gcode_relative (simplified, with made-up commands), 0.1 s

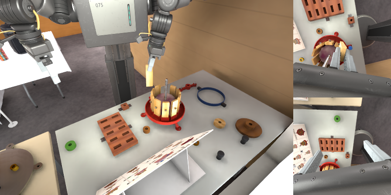R 460 -280 380, 0 0 -100, -84 -54 0, 110. L 379 118 293, -3 -25 -97, -99 15 0, 11. Base. Camera 1011 -44 669, -74 16 -65, 24 97 -3

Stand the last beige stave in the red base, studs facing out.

T2 G91 G1 X-3.3 Y23.5 Z-0.6 A0.2 B0.0 C-2.3 S0.0
